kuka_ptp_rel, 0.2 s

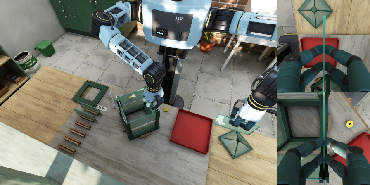R joints 104 8 -110 83 -74 73 118, 466 24 177, 0 0 -100, -68 73 0, 0, tips 19 -6 130, 19 7 130, -19 7 130, -19 -6 130. L joints 124 64 -123 94 -76 87 24, 485 365 260, 0 0 -100, 100 -4 0, 0, tips 19 6 130, 19 -6 130, -19 -6 131, -19 6 131. Torso joints 773. Camera 846 125 810, -54 -25 -80, -35 93 -5

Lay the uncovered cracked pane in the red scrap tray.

R: PTP_REL {A1 2.95, A2 0.52, A3 2.48, A4 -0.30, A5 2.38, A6 3.57, A7 -0.55}
